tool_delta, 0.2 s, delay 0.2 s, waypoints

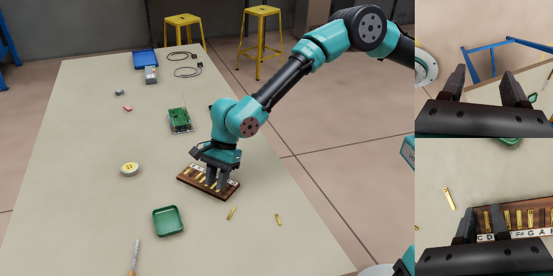R -5 616 680, -22 92 -33, -82 1 58, 26. L 284 514 262, -31 94 -14, -95 -30 9, 59. Camera 668, -3 57 82, 100 5 0

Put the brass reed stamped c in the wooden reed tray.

R527466506500499499500 L500501500500500500500
